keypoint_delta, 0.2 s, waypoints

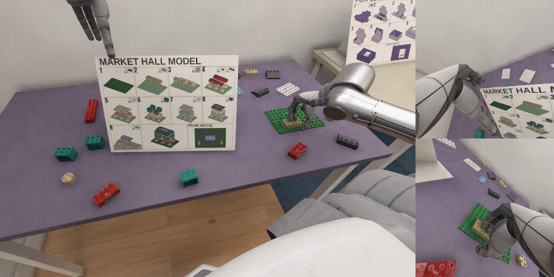R 325 491 511, 4 100 -9, -28 10 96, 39, tips 14 22 134, 25 79 135, 7 76 133, -11 44 71. L -252 212 506, 0 100 0, 54 0 -84, 104, tips 9 10 133, 25 -112 135, 6 -113 135, -11 -113 131. Base. Camera 536, 0 75 66, 100 0 0

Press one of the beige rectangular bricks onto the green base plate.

R503517501502495474494504506t500500500i501512501m502521507r500500500 L502501502499500501499500501 B500500500
